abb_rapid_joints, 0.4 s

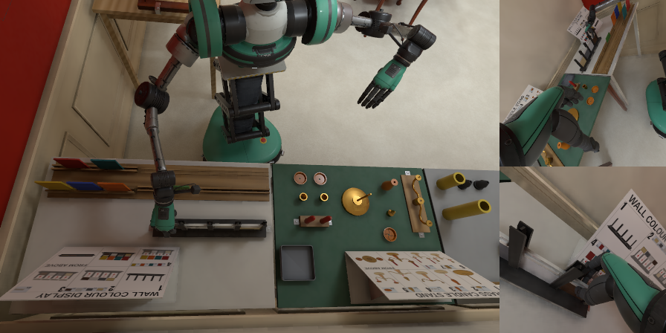R joints 36 48 -18 79 36 -63 22, 606 -457 74, 4 -3 -100, 96 -29 5, 8, tips 15 35 124, 23 57 125, 6 58 125, -10 42 56, -22 42 51. L joints -9 71 46 123 109 -92 -25, 346 333 307, 0 -1 -100, -58 81 -1, 90, tips 15 6 125, 21 -99 125, 4 -99 125, -12 -100 122, -28 -100 105. Torso joints 269. Base. Camera 788 -321 1083, -31 18 -93, 26 96 10
T_ROB_R: MoveAbsJ [36.3,47.8,-18.0,78.7,35.5,-62.7,22.2], vmax, fine, tool0;
T_ROB_R: g_MoveTo 7.9;
T_ROB_R: Set_thumb [14.6,34.7,124.4];
T_ROB_R: Set_index [23.5,57.2,125.4];
T_ROB_R: Set_middle [6.2,58.1,124.9];
T_ROB_R: Set_ring [-10.1,42.0,56.2];
T_ROB_R: Set_little [-21.8,41.5,51.3];
T_ROB_L: MoveAbsJ [-9.0,71.5,46.4,122.6,109.0,-92.2,-25.1], vmax, fine, tool0;
T_ROB_L: g_MoveTo 89.9;
T_ROB_L: Set_thumb [15.0,5.5,124.7];
T_ROB_L: Set_index [21.0,-99.3,125.3];
T_ROB_L: Set_middle [4.1,-99.4,125.3];
T_ROB_L: Set_ring [-12.5,-99.9,121.6];
T_ROB_L: Set_little [-28.2,-100.1,104.6];
Set_torso [269.1];
Set_base [0.0,0.0,0.0];

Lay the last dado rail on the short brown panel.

T_ROB_R: MoveAbsJ [36.3,47.8,-18.0,78.8,35.5,-62.8,22.2], vmax, fine, tool0;
T_ROB_R: g_MoveTo 12.8;
T_ROB_R: Set_thumb [14.6,31.5,124.4];
T_ROB_R: Set_index [23.9,60.2,125.6];
T_ROB_R: Set_middle [6.4,61.0,125.1];
T_ROB_R: Set_ring [-10.2,42.3,55.9];
T_ROB_R: Set_little [-21.1,40.7,51.9];
T_ROB_L: g_MoveTo 90.1;
T_ROB_L: Set_thumb [15.2,5.9,124.6];
T_ROB_L: Set_index [21.0,-99.0,125.0];
T_ROB_L: Set_middle [4.1,-98.9,125.3];
T_ROB_L: Set_ring [-12.5,-100.2,121.6];
T_ROB_L: Set_little [-28.2,-100.5,104.6];
Set_base [0.0,-0.1,0.0];
